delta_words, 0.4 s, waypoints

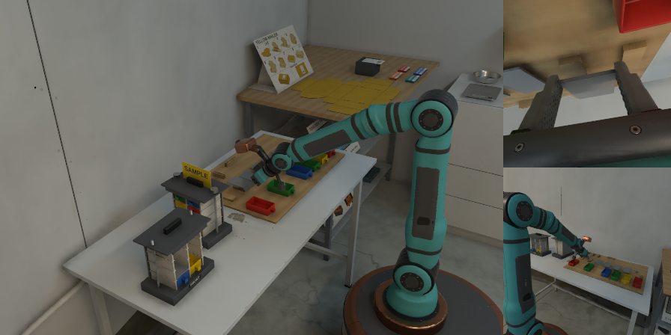R -24 983 1640, -56 74 36, -54 0 -84, 58. Base. Camera 1045, -1 48 88, 100 2 0

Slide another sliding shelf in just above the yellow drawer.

R right 26 up 19 near 156 ccw 1 close 9 B500500500
